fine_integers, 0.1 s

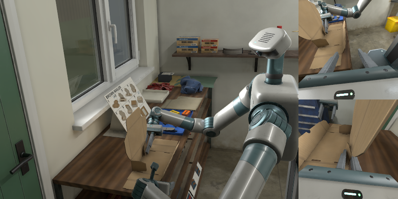R 652 -79 18, 1 88 -48, 100 -3 -3, 17. L 474 205 45, 0 -87 -50, -100 1 0, 80. Base. Camera 164 1217 821, 31 -89 -34, -95 -31 -6
65211,-7950,1833,-16029,-15318,-9148,1653,47411,20507,4524,15728,-15901,9164,8040,0,0,0

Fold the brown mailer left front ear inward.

65054,-7885,193,-16311,-15534,-8910,1609,41719,18963,4037,15646,-15882,9082,8040,-3,0,1
